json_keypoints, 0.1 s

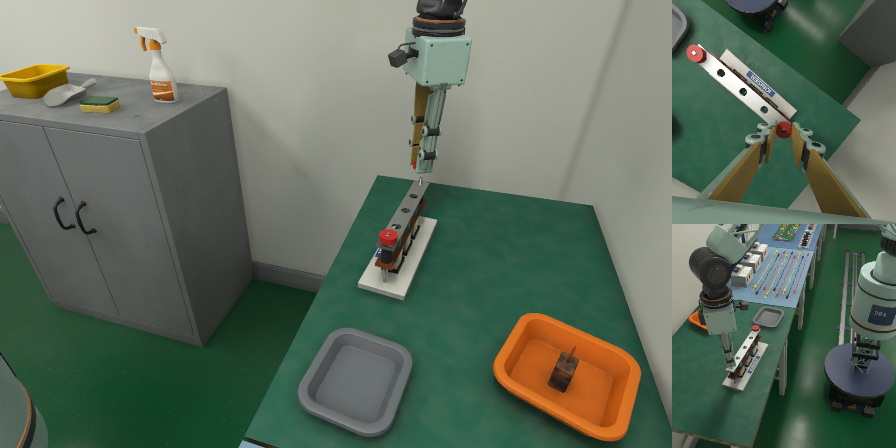R 704 -594 168, 0 1 -100, 89 46 1, 28. Base. Camera -114 -667 543, 79 25 -56, 30 -95 0
{"arm": {"points": [703.4, -594.2, 287.5, 682.4, -604.6, 167.4, 725.4, -582.6, 167.7]}, "base": [0.0, 0.0, 0.000]}

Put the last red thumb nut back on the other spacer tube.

{"arm": {"points": [701.1, -598.1, 280.7, 692.5, -603.7, 160.7, 709.0, -592.4, 160.7]}, "base": [-0.2, -0.1, 0.000]}
